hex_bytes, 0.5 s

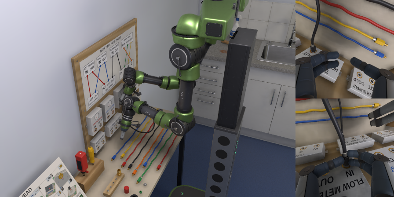R -156 1050 1564, -31 94 -13, -39 -25 -88, 6, tips 0 -9 125, 12 13 132, -12 15 132. L -160 1148 1399, -22 92 33, -17 30 -94, 24, tips 0 21 130, 12 -20 130, -12 -20 130. Base. Camera 2106, 0 54 84, 100 1 0

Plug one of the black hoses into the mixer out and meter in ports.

83C7FD7F2800800800FFF80080080080080080080080080080E8027F2800800800CE9800800800800800800800800800800800800
